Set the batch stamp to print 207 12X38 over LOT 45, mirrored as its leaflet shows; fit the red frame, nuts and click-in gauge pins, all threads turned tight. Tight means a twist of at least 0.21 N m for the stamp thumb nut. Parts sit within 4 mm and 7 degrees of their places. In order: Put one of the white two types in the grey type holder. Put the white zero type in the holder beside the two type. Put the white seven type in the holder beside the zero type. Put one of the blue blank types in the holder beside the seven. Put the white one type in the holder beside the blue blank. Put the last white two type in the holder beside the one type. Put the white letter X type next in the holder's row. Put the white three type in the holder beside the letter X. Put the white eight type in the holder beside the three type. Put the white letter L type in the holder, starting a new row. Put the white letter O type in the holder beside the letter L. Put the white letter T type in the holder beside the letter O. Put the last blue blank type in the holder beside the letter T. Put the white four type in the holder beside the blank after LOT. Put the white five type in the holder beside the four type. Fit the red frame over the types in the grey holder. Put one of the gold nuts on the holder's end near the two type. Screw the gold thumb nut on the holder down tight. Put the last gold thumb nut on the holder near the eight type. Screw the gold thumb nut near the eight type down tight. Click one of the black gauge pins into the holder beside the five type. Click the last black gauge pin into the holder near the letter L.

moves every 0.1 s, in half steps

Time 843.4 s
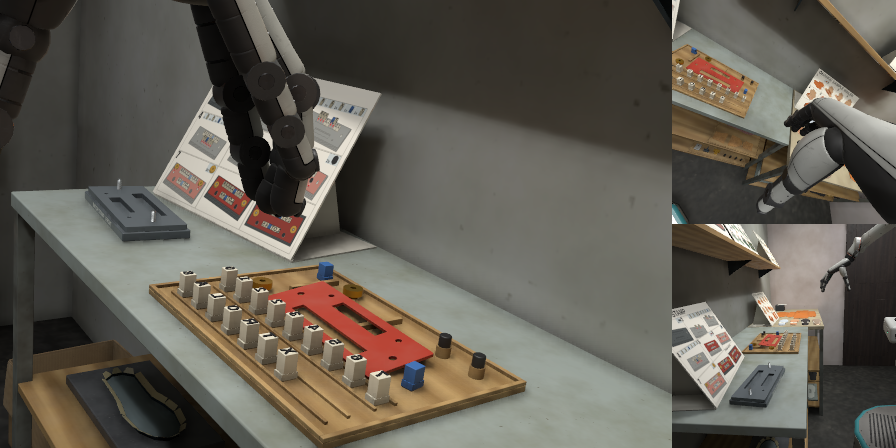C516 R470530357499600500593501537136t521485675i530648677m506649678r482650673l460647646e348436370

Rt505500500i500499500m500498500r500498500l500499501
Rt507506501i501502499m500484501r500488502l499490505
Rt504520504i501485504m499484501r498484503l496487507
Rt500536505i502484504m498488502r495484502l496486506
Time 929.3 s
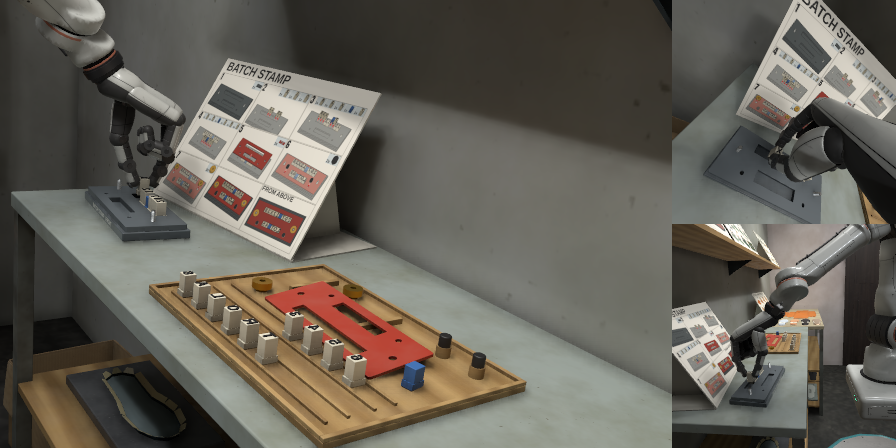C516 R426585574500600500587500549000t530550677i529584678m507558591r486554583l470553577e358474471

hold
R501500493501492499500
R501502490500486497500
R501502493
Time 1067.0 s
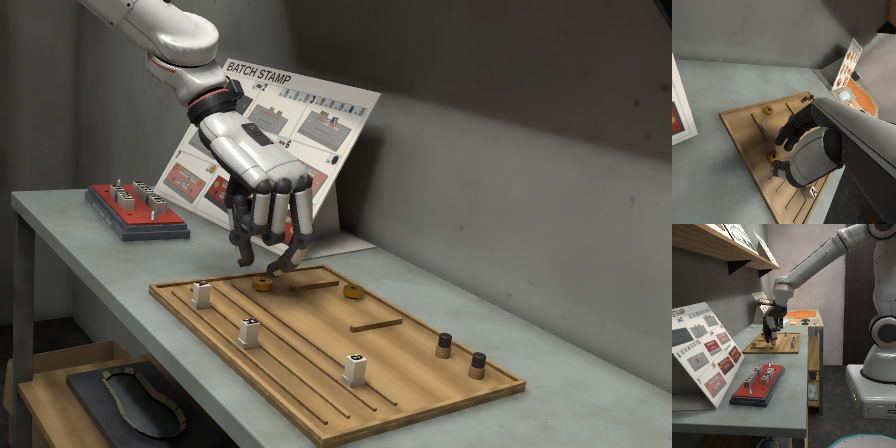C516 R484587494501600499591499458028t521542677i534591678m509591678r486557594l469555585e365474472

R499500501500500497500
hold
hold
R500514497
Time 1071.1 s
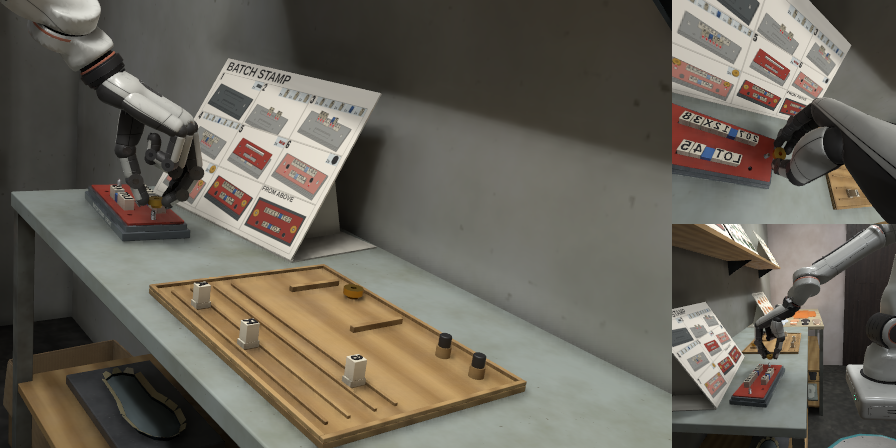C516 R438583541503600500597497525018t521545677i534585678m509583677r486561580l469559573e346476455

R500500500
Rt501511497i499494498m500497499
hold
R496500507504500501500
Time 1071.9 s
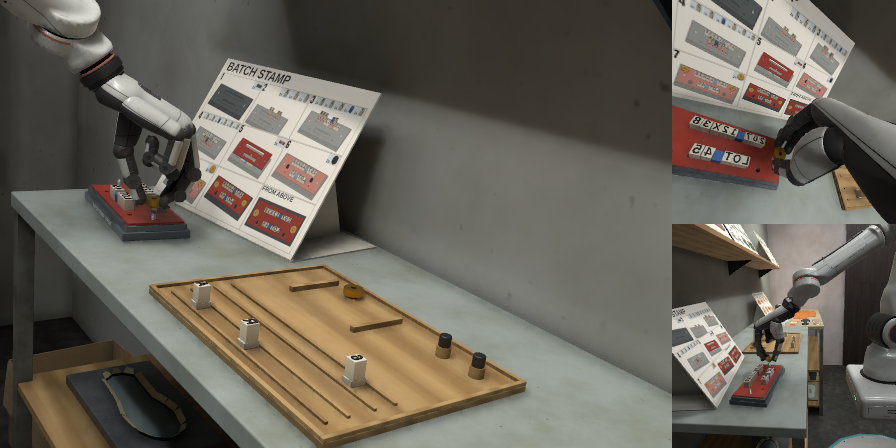C516 R436583544501600503597498525018t521545677i534585678m509584678r486561580l469559573e346475456

R499506501
R501510499
R501512499
R499514499
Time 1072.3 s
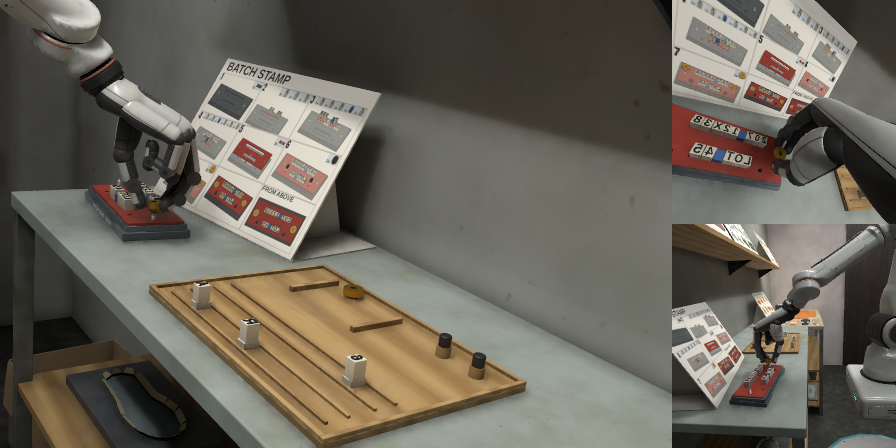C516 R436585545501600504597498525018t521545677i534585678m509584677r486561580l469559573e347475457

R500516497t500513497i498493498
Rt500514497i498492498m500496499
Rt501516496
Rt502515496i498491497m500494498
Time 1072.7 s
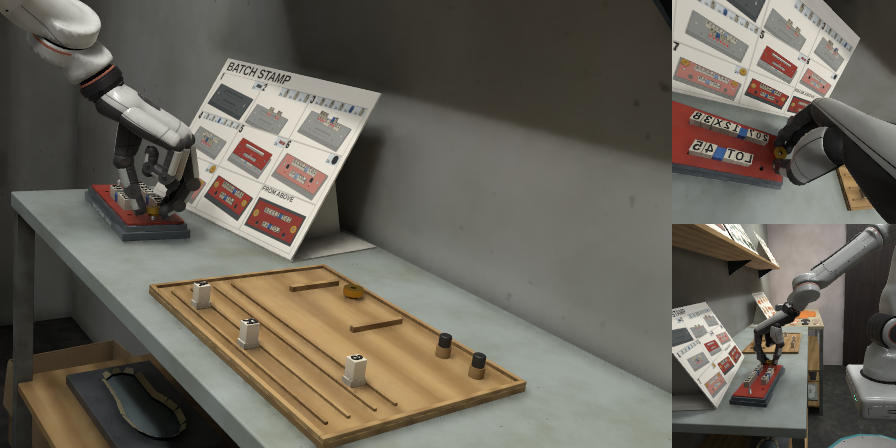C516 R436587544501600503597499525018t519546677i534586678m509585678r486561580l469559573e348475458

Rt502510497i499493498m500496498
hold
Rt503510497
hold
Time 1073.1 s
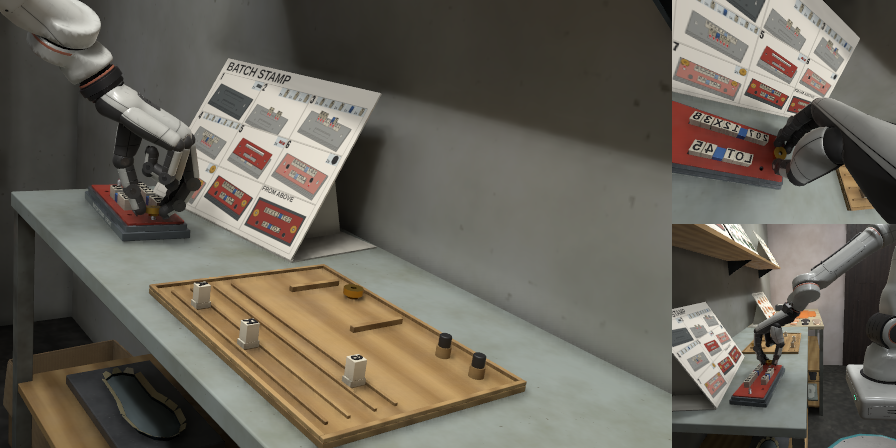C516 R436587544501600503597499525018t519546676i534585678m509585678r486561580l469559573e348475457

hold
hold
R501500501t501505499i499497499m500498499
Rt499500500i500499500m500500501
Rt500499500i500501500m500501500
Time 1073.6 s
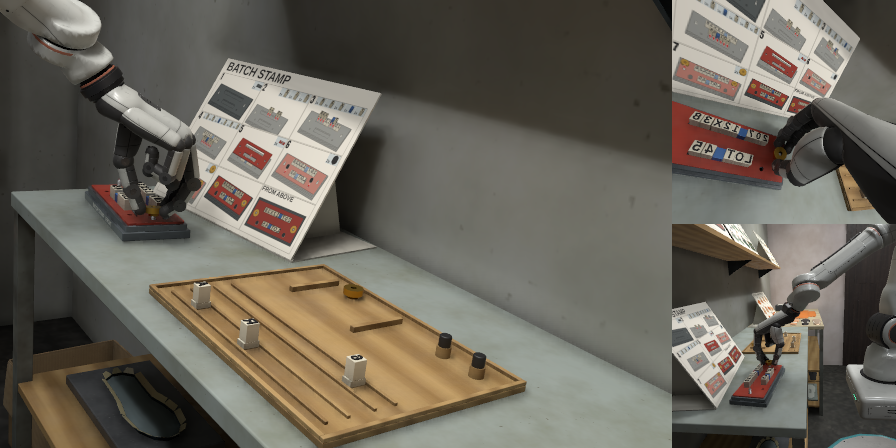C516 R436587544501600503597498525020t519544677i534585678m509585678r486561580l469559573e348475458

Rt501499500i500502500m500502500
Rt501499500i500503500m500503500
Rt501498500i500503500m500503500
Rt501494500i500507500m500508500r500499502l501498503
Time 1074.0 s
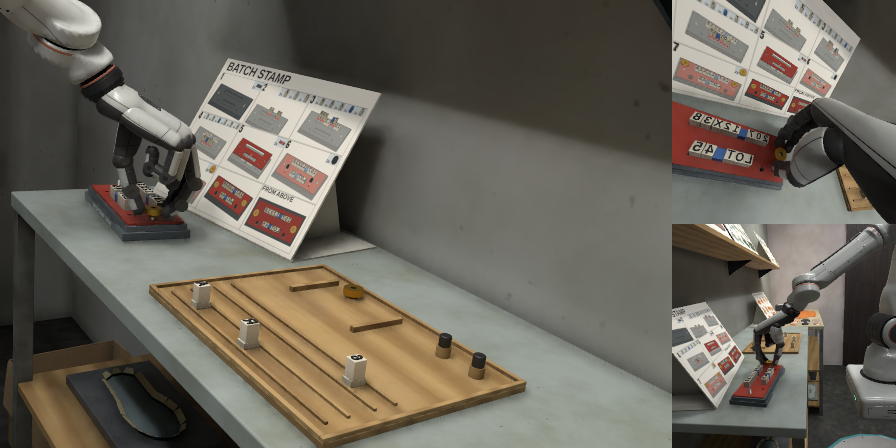C516 R436587544501600503597498525025t519542677i534589678m509588678r486561580l469559573e348475458

R499498499t502494500r500497509l501496505
Rt501498500r500499507l501497508
Rr500499503l500500505
R507500498499500499500r500500503l500500503
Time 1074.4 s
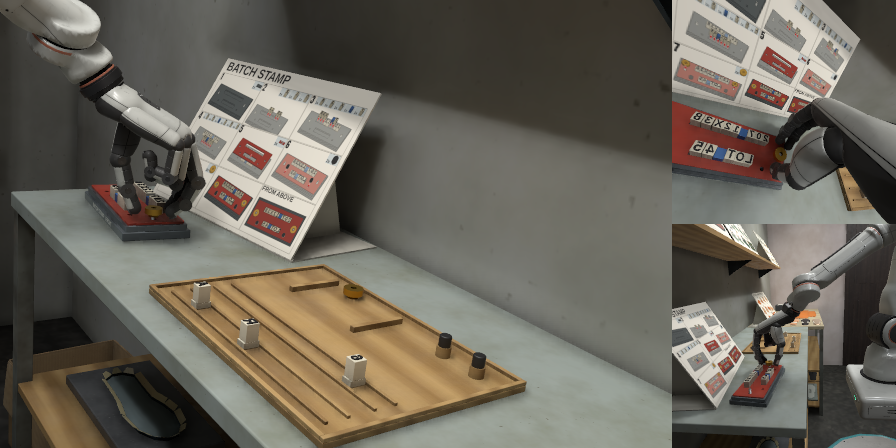C516 R436587544501600503597498525035t521538677i534594678m509595678r486559587l469556580e348475458

R520498496497500497500l500500502
R523496510497500497500r500500503l501499503
R516498536497500497500r500500503
R518498546t502506499r500500503l501500502
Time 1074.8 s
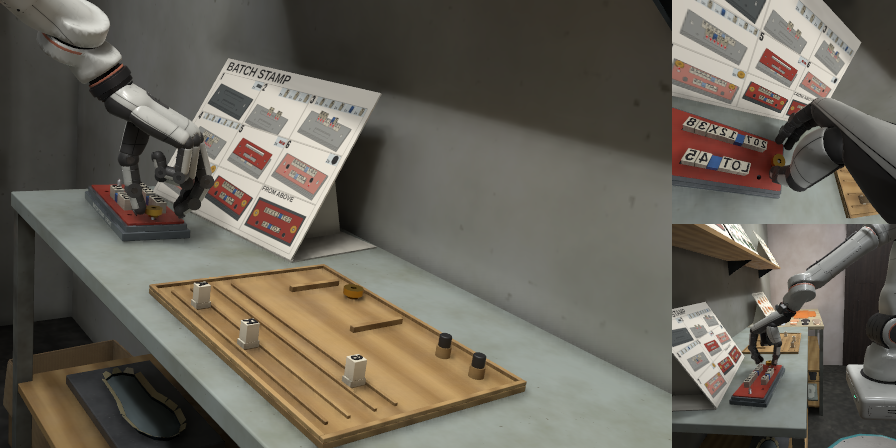C516 R439587547502600501597498525043t519530678i534594678m509595678r486558591l470555583e351474462

R533500532t503511499
R541500505t502512498r500499502
R540498480t499510498
R526498462t498506498
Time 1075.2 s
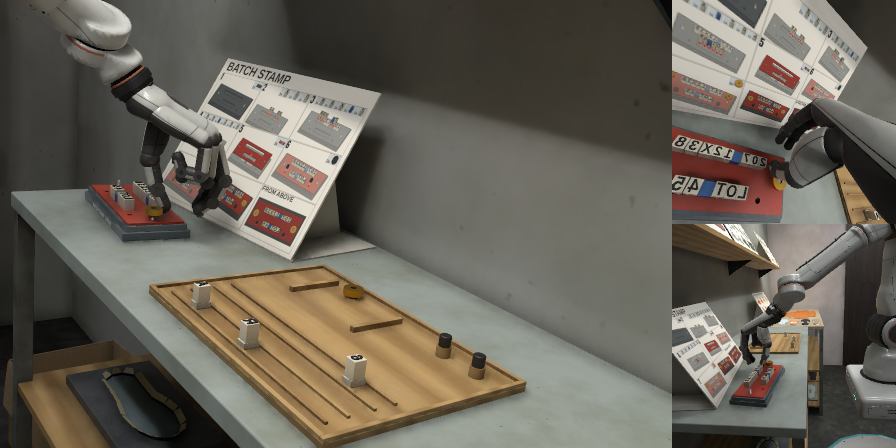C516 R447587550502600501597498525031t524542676i534594678m509595678r486557594l470555584e355474467

R505500453t497501500
R484498458t498496501
R467498473t498494502
R459500492t499491502
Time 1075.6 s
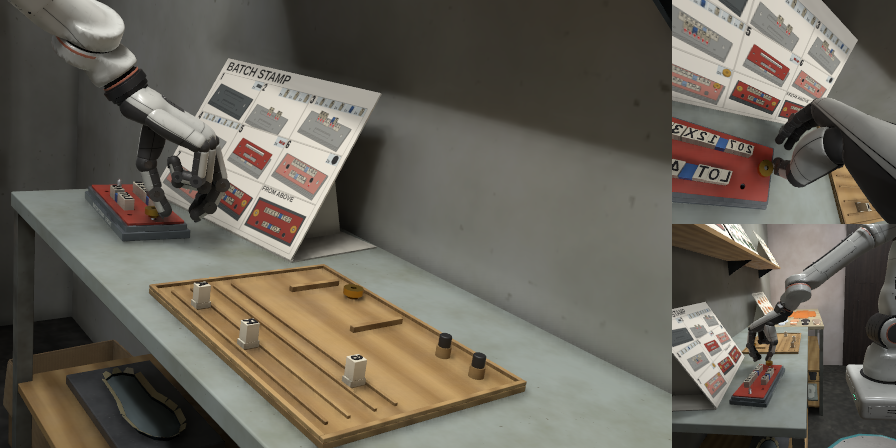C516 R446587543503600502597497525026t521547675i534594678m509595678r486557594l470555584e350474462

R458502516t502489502
R472502537t505489502
R491500551t509493502
R515500546t510500501
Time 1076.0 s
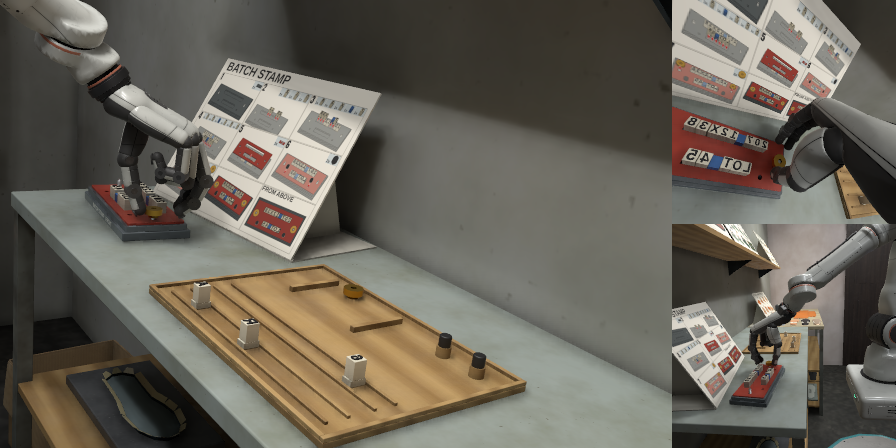C516 R439587548503600501597497525043t518530678i534594678m509595678r486557594l470555584e351474462

R534500528t507505500
R541500505t503506499
R539498481t500506499
R525498463t498506498
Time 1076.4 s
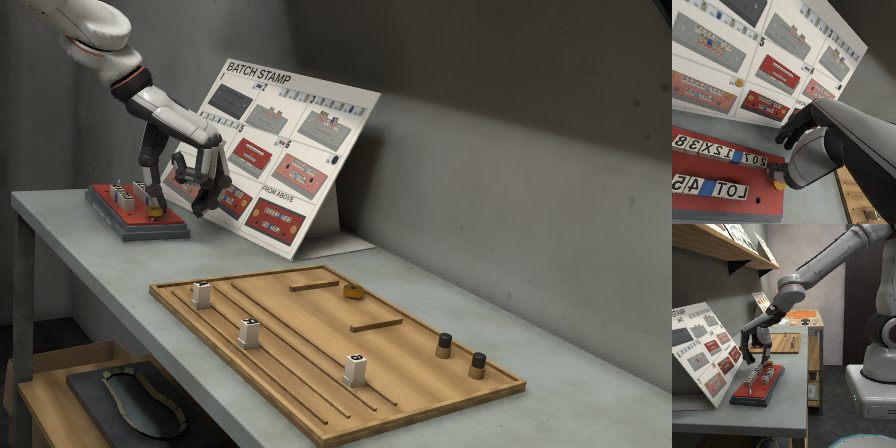C516 R447587550502600501597498525037t529536677i534594678m509595678r486557594l470555584e355474467

R506498452t494504499
R484500456t492500500
R466502469t492496501
R457502491t493490502
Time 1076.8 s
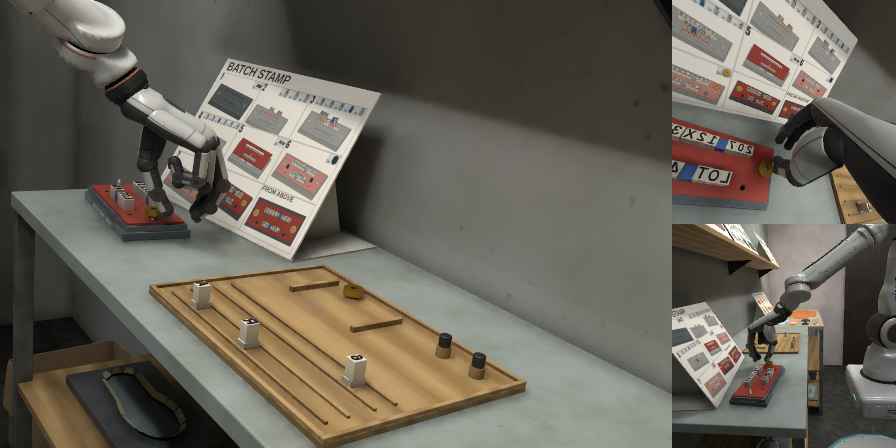C516 R445587542503600501597497525025t521549674i534594678m509595678r486557594l470555584e350474462

R457500518t497487502
R469502537t502487503
R491502549t509490503
R514502545t511498501
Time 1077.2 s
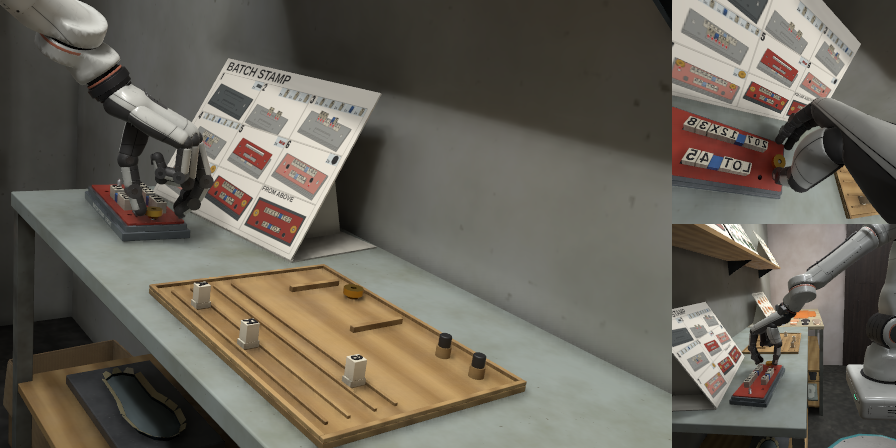C516 R439587548503600501597497525044t515530678i534594678m509595678r486557594l470555584e351474462

R533500529t509505500
R541498505t505508499
R541498481t501509499
R526498462t499508499
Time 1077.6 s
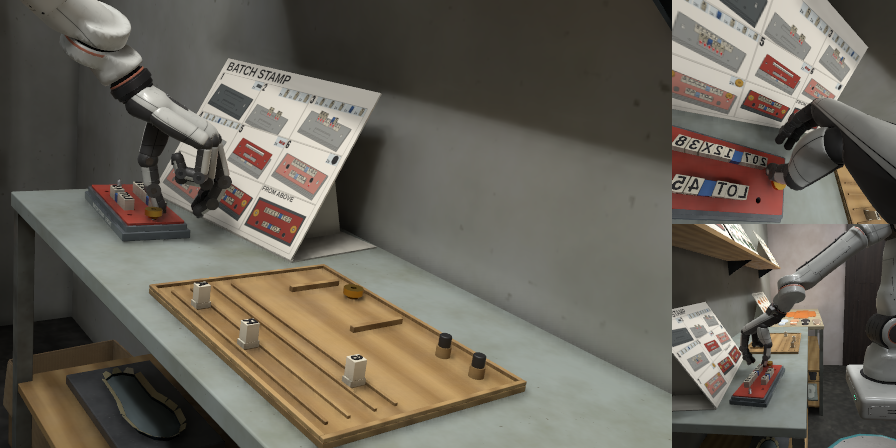C516 R447588550502600501597498525038t529535677i534594678m509595678r486557594l470555584e355474467

R506500452t494506499
R484500456t492501499
R464502471t492496500
R457502491t494491502
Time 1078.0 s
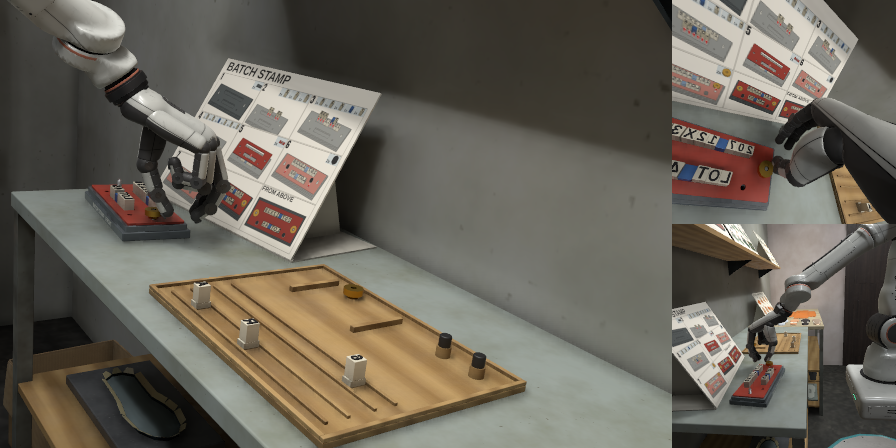C516 R446588543503600502597497525024t523549674i534594678m509595678r486557594l470555584e350474462

R458500516t498488503
R471502536t502487503
R488502549t509488503
R514504545t513497501
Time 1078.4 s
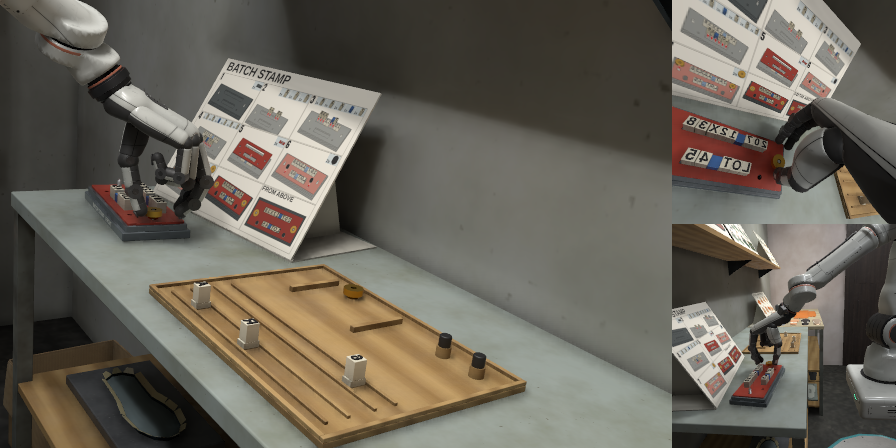C516 R439588547503600501597497525043t514530677i534594678m509595678r486557594l470555584e351474462

R534502531t511504500
R541500505t506508499
R539498481t502509499
R525498463t498508499
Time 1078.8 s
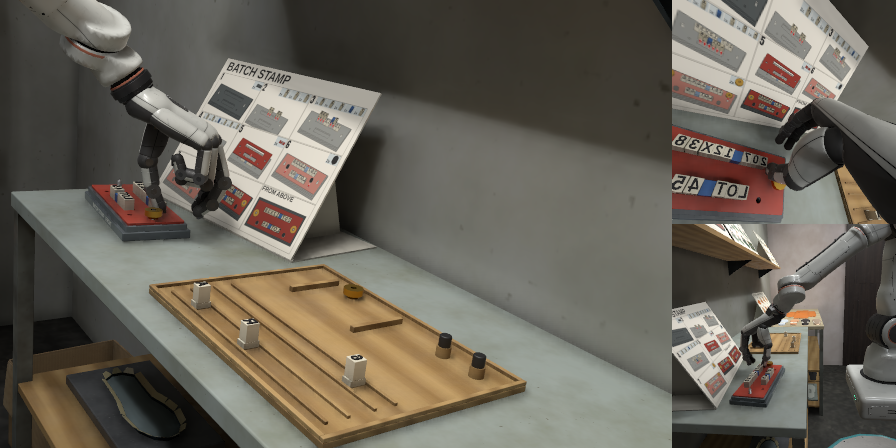C516 R446588551502600501597498525040t528533677i534594678m509595678r486557594l470555584e356474468

R506498452t494506499
R485500454t492501500
R464502471t492496501
R456502492t493491502
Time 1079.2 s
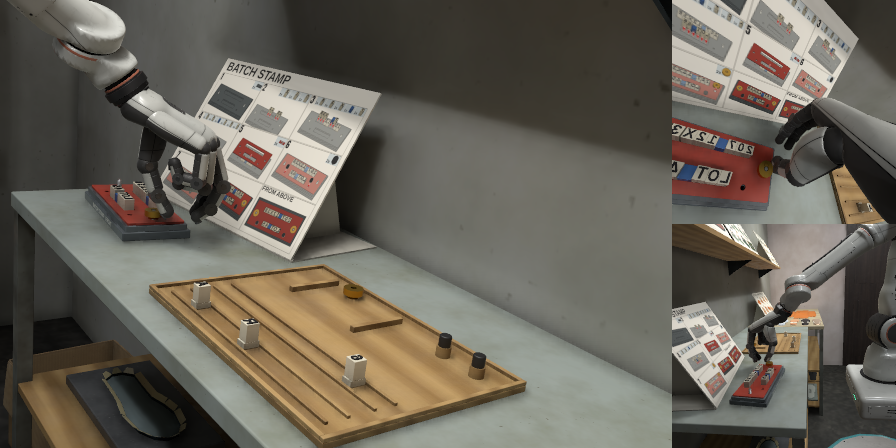C516 R445588542503600502597497525024t521549674i534594678m509595678r486557594l470555584e350474462

R457500515t498488502
R467502524t502486503
R483502519t509488503
Rt511495502
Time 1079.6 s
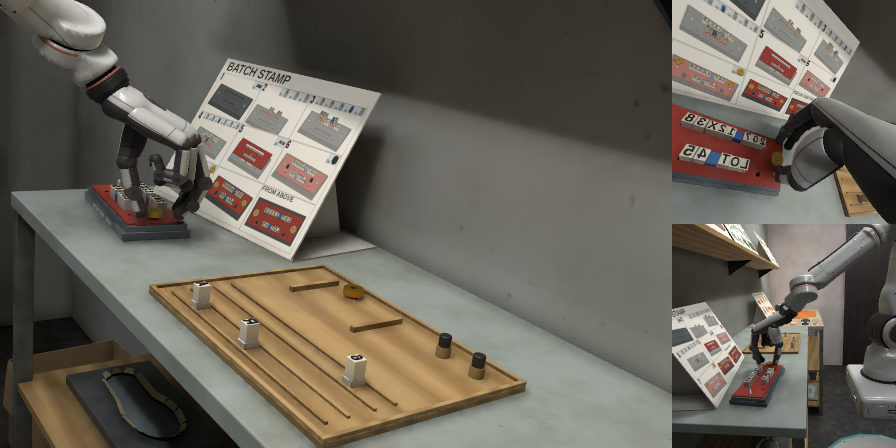C516 R439588545503600501597497525040t516533677i534594678m509595678r486557594l470555584e350474460

Rt508500500
Rt505503500
R503500508t501505499
R509500529t499505499
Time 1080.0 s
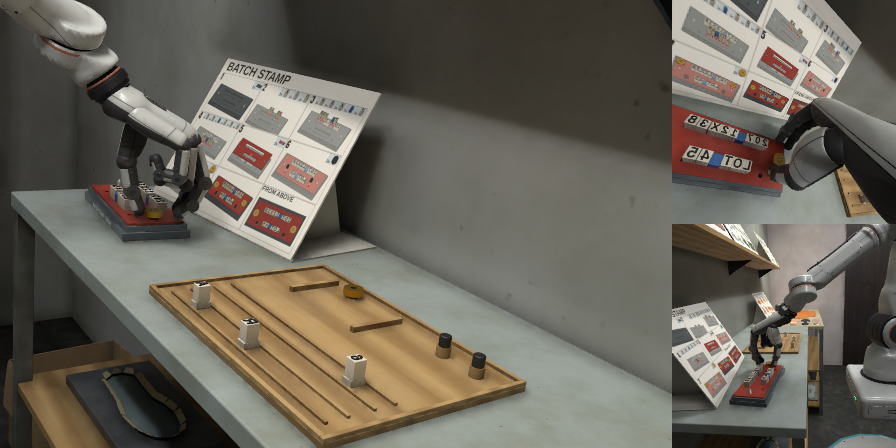C516 R439588546503600501597497525040t524533678i534594678m509595678r486557594l470555584e351474461

R519500536t499506499
R535500524t499508499
R543498501t499509499
R540498477t498508499
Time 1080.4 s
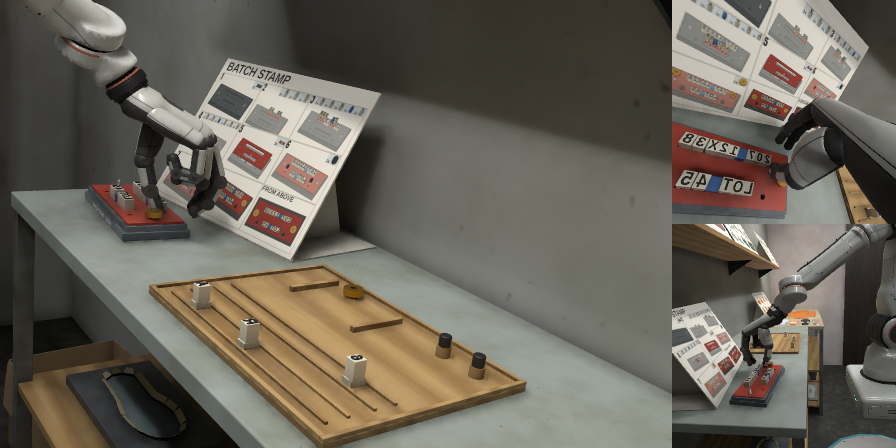C516 R445588551502600501597498525036t525538677i534594678m509595678r486557594l470555584e356474468

R523500459t496506499
R500500452t496501499
R480498460t497498500
R462500476t498495501
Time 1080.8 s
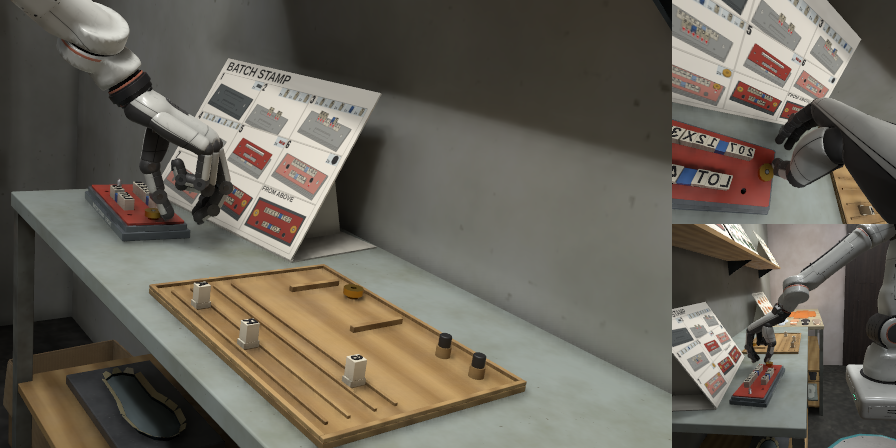C516 R446588543503600502597497525027t520546675i534594678m509595678r486557594l470555584e351474463

R457500499t499493501
R460502523t502490502
R478502542t506489502
R500502551t512493502
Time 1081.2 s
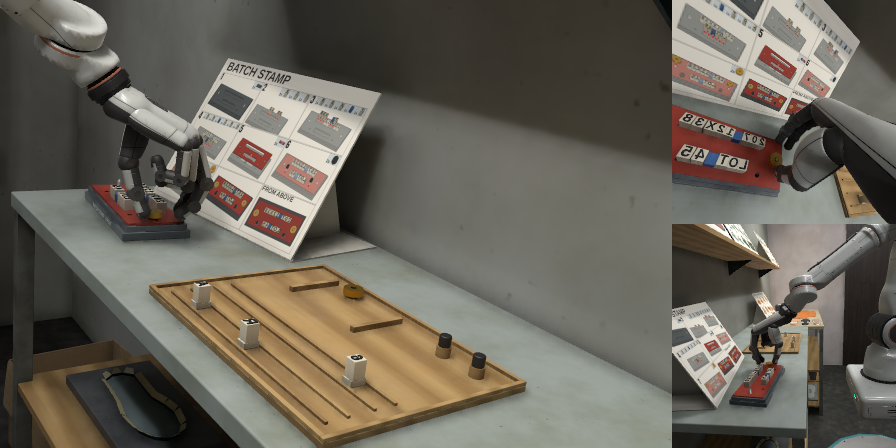C516 R439588546503600501597497525040t511533676i534594678m509595678r486557594l470555584e351474461

R523502543t514502501
R541500521t509507500
R538496505t504509499
R520490499t501507499
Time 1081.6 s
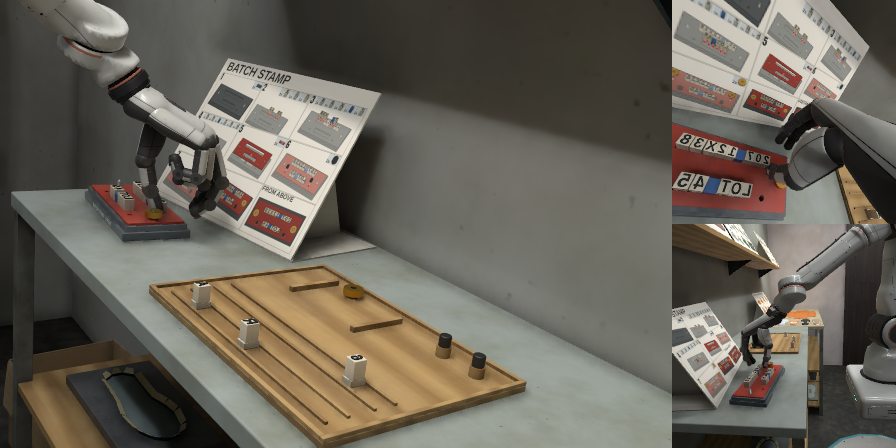C516 R445588551502600501597498525038t526535677i534594678m509595678r486557594l470555584e356474468

R498486496t498505499
R481488485t496501500
R471492479t495500500
R466492475
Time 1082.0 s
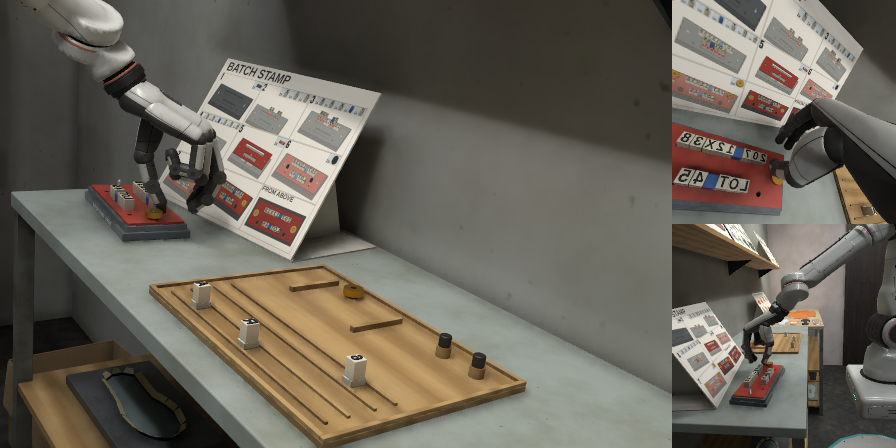C516 R444586550503600501597497525031t526542676i534594678m509595678r486557594l470555584e353474464

R463498472t494494501
R469506475t495493501
R479516484
R491522495t500499500
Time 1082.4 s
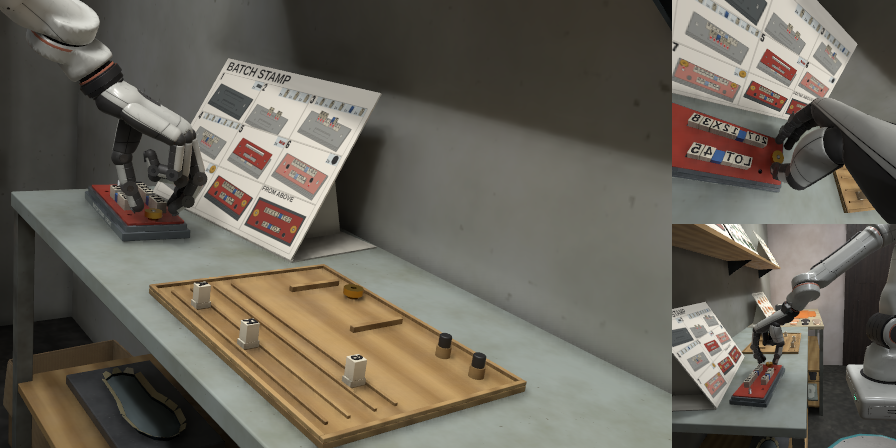C516 R436587545503600501597496525036t520538677i534594678m509595678r486557594l470555584e348475458

R499520499t501501500
hold
Rt502502500
hold
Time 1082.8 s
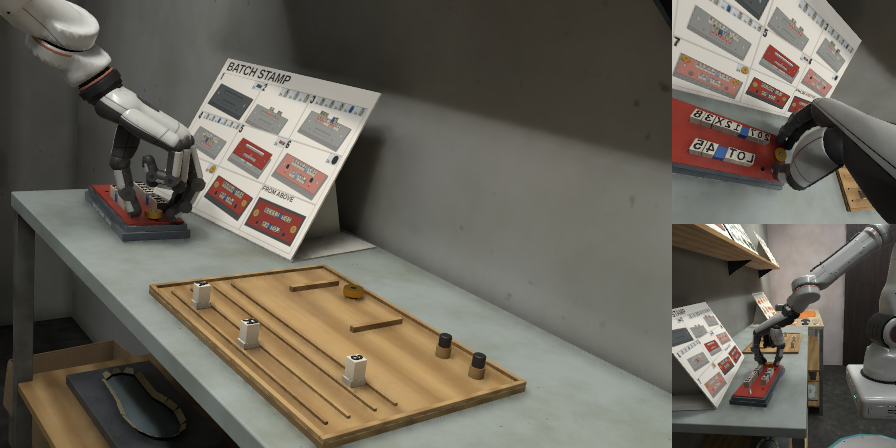C516 R436588545502600501597497525035t520538676i534594678m509595678r486557594l470555584e349475459

Rt503501500
Rt502506500i500493499m500493499
Rt502511500i500488499m500488499
Rt502512500i500488500m500488500
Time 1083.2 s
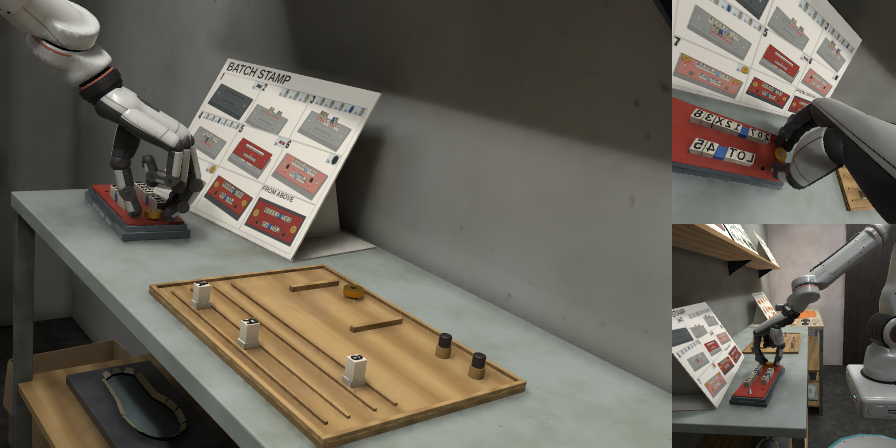C516 R436588545502600501597498525026t520541677i534588678m509588678r486557594l470555584e349475459

Rt501511500i499496500m500495500
Rt501507498m500497498
Rt503520493i498493497m499492495r500501497l500501497
Rt504531488i497487495m499485493r500500496l501500496
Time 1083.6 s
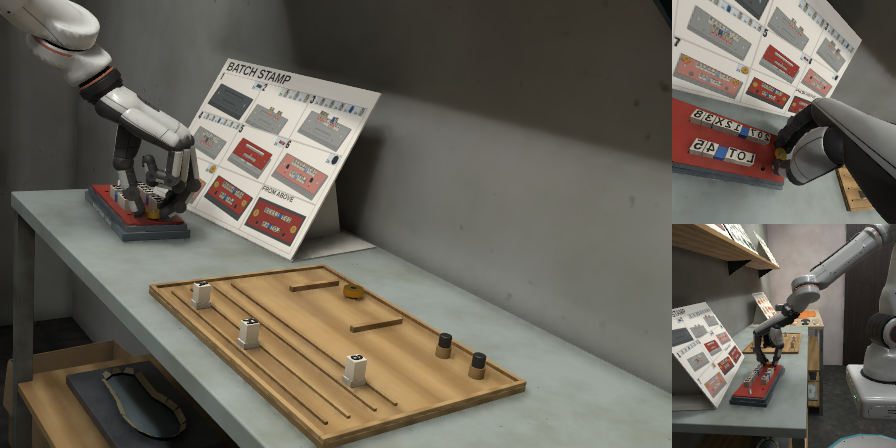C516 R436588545502600501597498525019t521545677i534584678m509585678r486557593l470556584e349475459

Rt504535486i497485494m499484492r500500496l501501496
R501504499500520500500t504535487i497484494m499482492r500500496l501501496
R500502497500554500500r500500496
R500500497499578499500r499501496l500501497
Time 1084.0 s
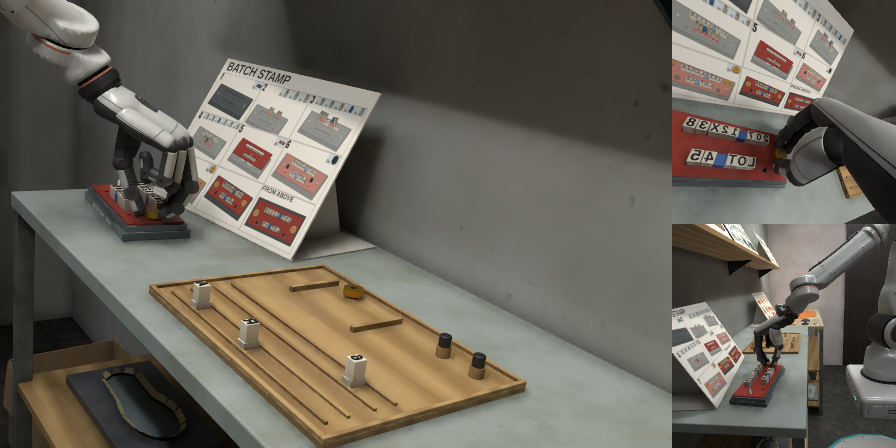C516 R436589545502600501600498508017t521546676i533584678m509585677r486557587l470557578e352474461

R501500499499588499500i497483494r499501496l500501497
R501502499499588501500
R500502497499586501500i497484494r500501496l500501497
R499502499499586501500
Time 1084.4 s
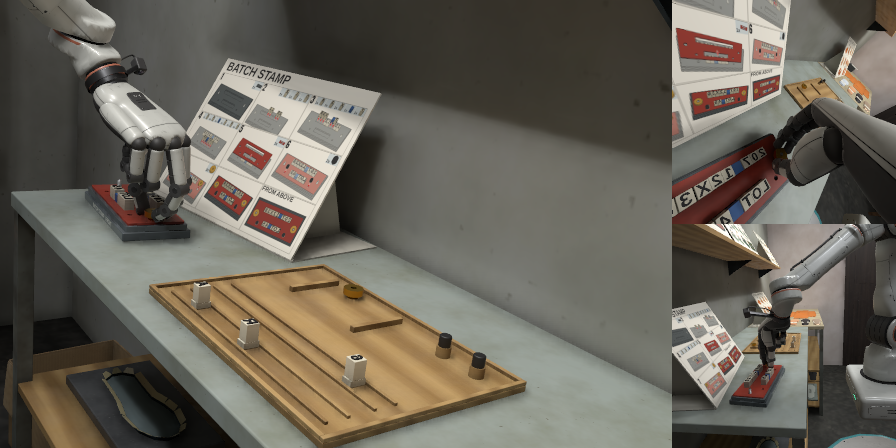C516 R436588545503600500583497445017t519546676i534583677m509585678r486558583l469558575e362474479

R499502499497586503500r500501497l500501497
R497502497499568504500t507534487m499480491r500502498
R496502496500534503500
hold
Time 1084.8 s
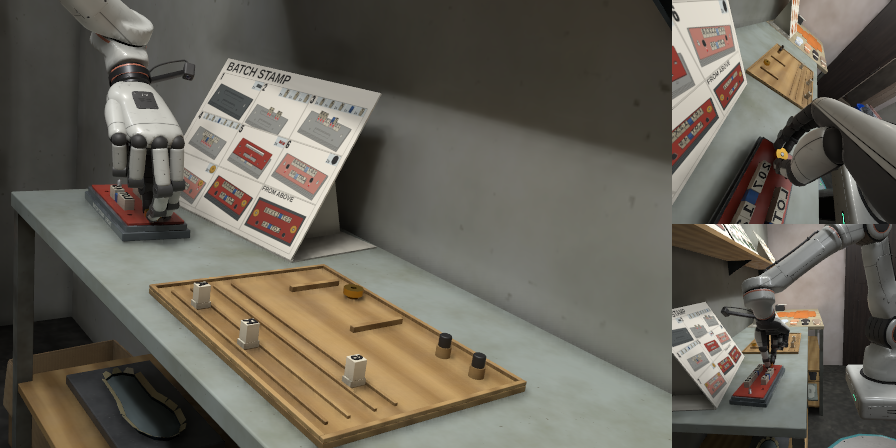C516 R437588545503600498550497414016t518547676i533581677m510587678r486560580l469559572e369477491

R493500496499502501500
hold
Rt509533487i498487495m497478490r499501500
Rt504517495i499494498m498489496r500501500
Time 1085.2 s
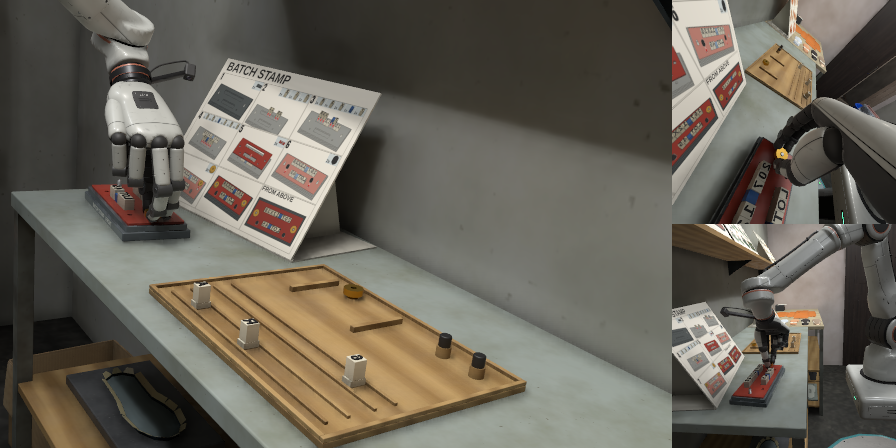C516 R437588545503600498550497414016t518547676i534581677m510587678r486560580l469559572e370478492

Rt499500500i499500500m501500500r500499500
Rt499499500i499501500m501501500r500499500
R496502496t500498500i499501500m501501500
Rt500498499i500501499m500501499
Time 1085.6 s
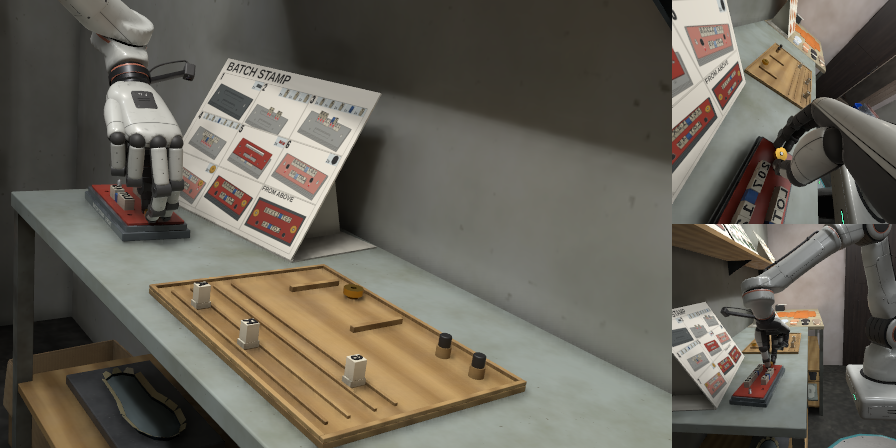C516 R437588545502600498550497413020t518545676i534584678m510589679r486560580l469559572e370478492

Rt500497500i500501500m500502500
Rt499495500i500503499m500503499
R497500497
R497498497500480500500t499495501m500501500
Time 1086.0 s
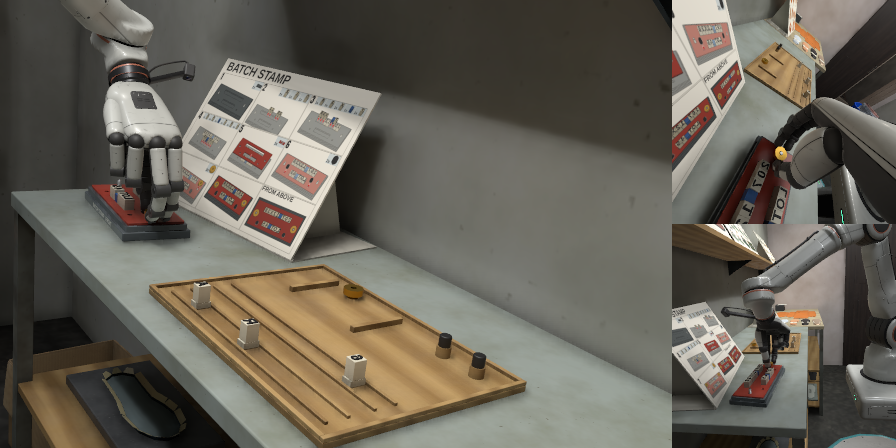C516 R436589545502600498549497413026t518543675i534587677m510592678r486560580l469559572e369477492

R500496497500446500500
R500496497500422500500t499496501i500499501
R498496496500414500500t499498500
R498498496501414499500i500499500r501500500l499500500
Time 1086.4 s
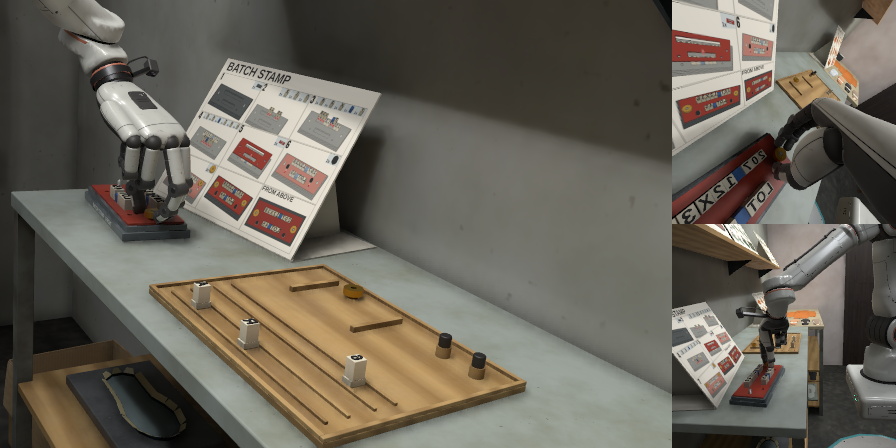C516 R436588544502600498586497448030t518539676i534588678m510592678r486560580l469559572e362474478

R500498497501414499500t500501500
R500498497501416499500t500502500
R500500497503418497500t500502500r499500500l501500500
R498500496503434497500t500502500
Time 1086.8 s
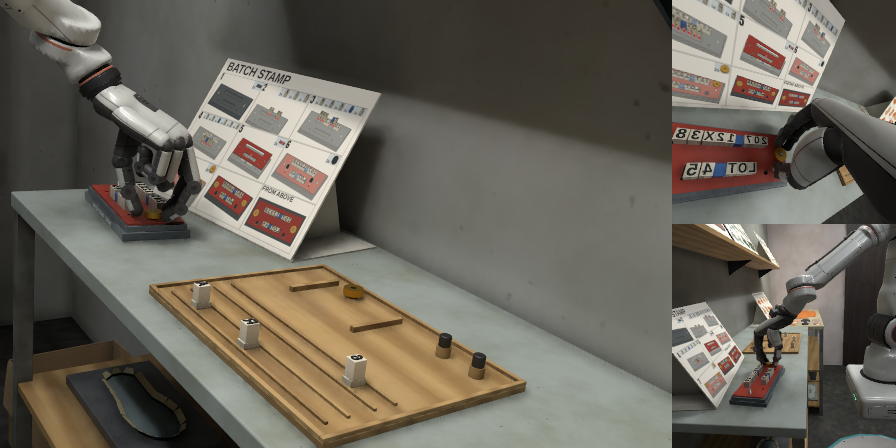C516 R436589545502600500599498510027t518541676i534587677m510592678r487560580l468559572e352474462

R498500496503464497500t499501500
hold
hold
R501500499
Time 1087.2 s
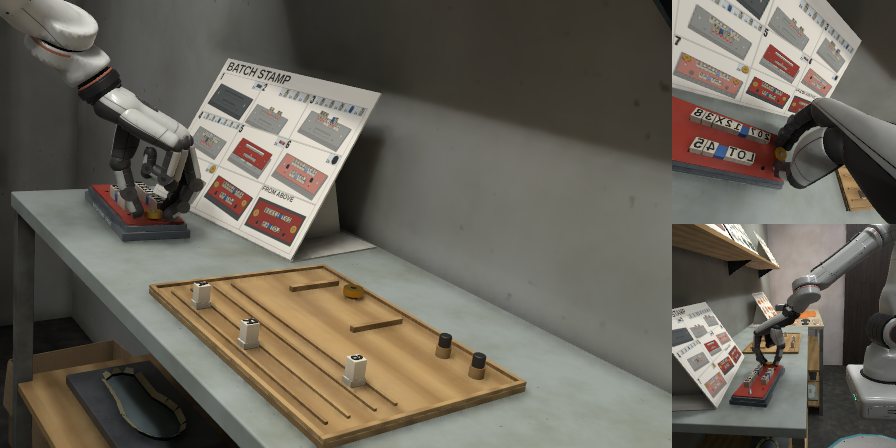C516 R436589544503600501597497526026t518542676i534587677m510592678r486560580l468559572e349475458

Rt502503500i500499501m499494499r500497514l502496513
Rt503509501i500498501
R501500499500500500500i500497501m499494500
Rt502499500i500501500m500496500
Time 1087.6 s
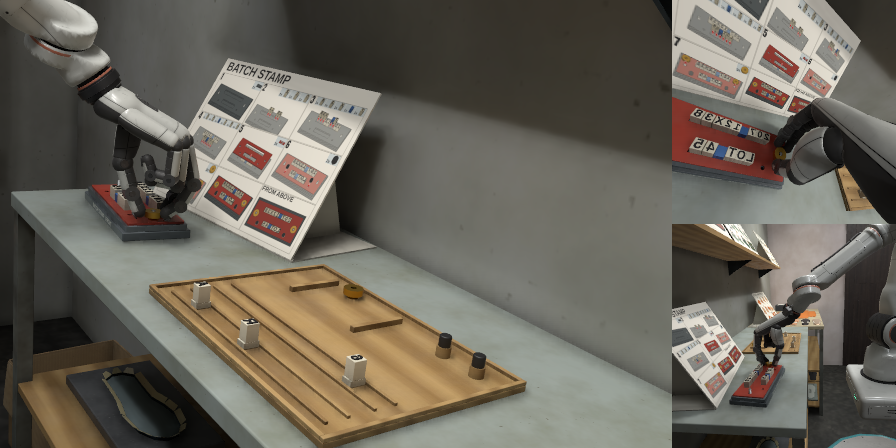C516 R436588544503600501597497525020t520546678i534587678m509587678r486557593l470555584e349475458

Rt502506498i499497499m500498499
Rt503519494i498491497m499493497r500501497l500501497
Rt504532489i497485495m499488494r500500496l501500496
Rt505537486i497483494m499485493r500500496l501501496
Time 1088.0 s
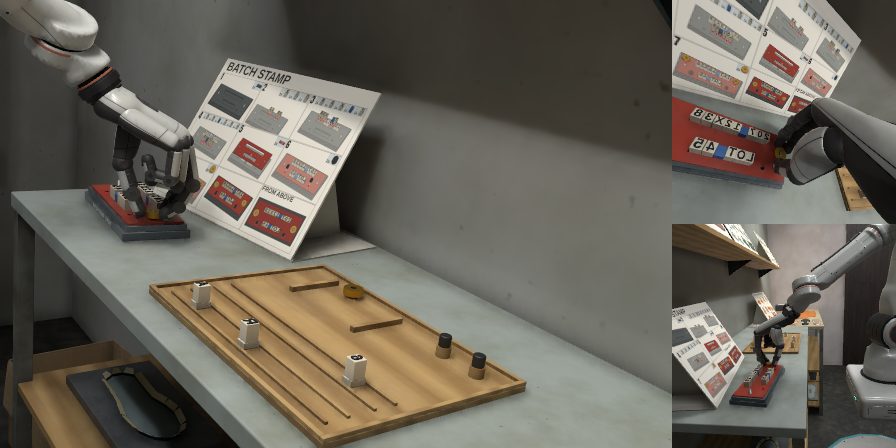C516 R436588544503600501597497525017t520547676i534585678m509585677r486557591l470556582e349475458

R501500499500514500500i497483494r500500496l501501496
R503500500500546500500r500500496
R503500500500572500500r500501496l500501497
R503502500500584500500i497483494r500501496l500501497
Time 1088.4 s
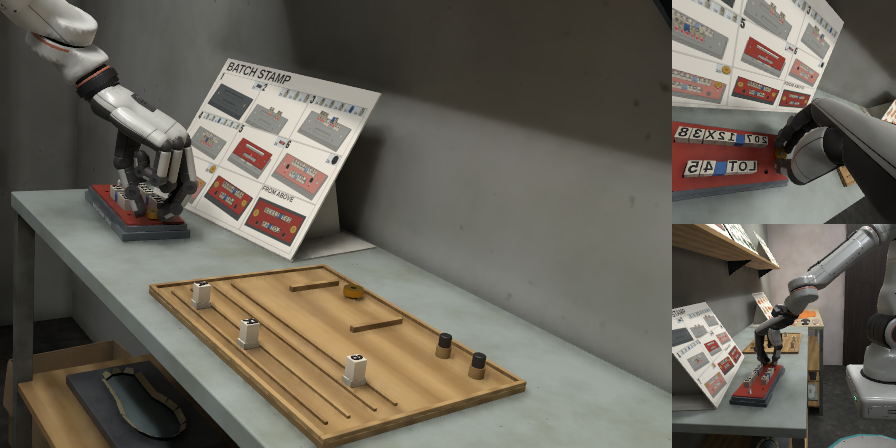C516 R436588545503600501600497496016t516548676i534584678m509586677r486557586l470557578e353474464

R501502499499588501500
R501502499499590501500t513535486m499484492r499501496l500501497
R501500499499588501500
R503500500497588503500t517534487m499485493r499501497l500501497
